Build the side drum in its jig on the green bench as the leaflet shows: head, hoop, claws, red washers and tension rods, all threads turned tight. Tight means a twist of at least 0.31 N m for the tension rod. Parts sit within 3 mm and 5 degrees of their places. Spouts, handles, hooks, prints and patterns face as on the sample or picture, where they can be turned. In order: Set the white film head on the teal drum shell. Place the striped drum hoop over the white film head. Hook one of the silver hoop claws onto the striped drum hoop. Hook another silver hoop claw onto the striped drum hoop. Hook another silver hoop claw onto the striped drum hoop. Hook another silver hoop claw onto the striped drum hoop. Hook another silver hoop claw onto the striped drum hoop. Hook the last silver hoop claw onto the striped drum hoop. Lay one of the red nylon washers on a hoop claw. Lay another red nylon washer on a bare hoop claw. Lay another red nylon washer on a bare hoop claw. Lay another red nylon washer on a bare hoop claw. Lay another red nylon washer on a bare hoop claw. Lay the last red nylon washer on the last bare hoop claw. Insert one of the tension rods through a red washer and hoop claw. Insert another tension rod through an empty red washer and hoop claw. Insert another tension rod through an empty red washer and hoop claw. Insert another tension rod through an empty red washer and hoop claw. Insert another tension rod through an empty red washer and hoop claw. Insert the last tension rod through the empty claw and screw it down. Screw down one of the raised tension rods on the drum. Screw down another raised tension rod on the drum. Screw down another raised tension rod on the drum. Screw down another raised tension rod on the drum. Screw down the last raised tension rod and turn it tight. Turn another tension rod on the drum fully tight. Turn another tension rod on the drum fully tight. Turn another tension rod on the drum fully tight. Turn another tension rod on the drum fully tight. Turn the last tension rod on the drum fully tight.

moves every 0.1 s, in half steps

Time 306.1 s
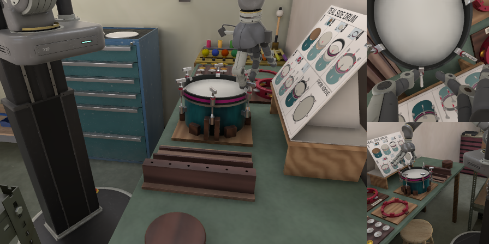C528 R550569457507599508564489576037t500468676i530622659m500528678r470622659e464445442

R551500545
R562500510
R557500475t500503499
R528500447t500503499
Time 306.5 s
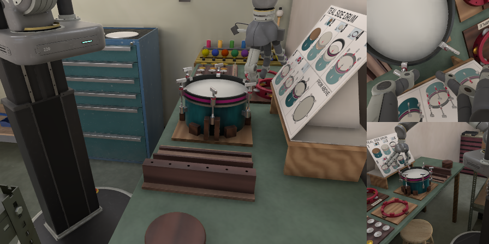C528 R562569460506599508564490576036t500469676i530622659m500528678r470622659e471454445

R495502433t500502500
R461500443
R441500466
R438502503t500497501
